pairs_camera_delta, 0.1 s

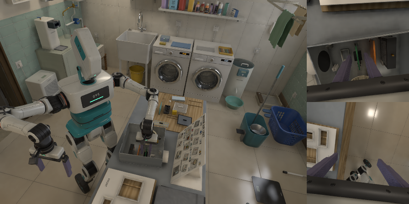R -460 324 895, -7 79 61, -98 -16 10, 128. L -50 335 1267, -6 78 62, -99 -13 6, 40. Base. Camera 1105, 7 -79 -61

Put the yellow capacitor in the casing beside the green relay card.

L: position x=+0 y=-4 z=-3 rotation rx=-0.1 ry=-0.1 rz=+0.2 | base forward=+0 left=+0 turn_left=+0.0
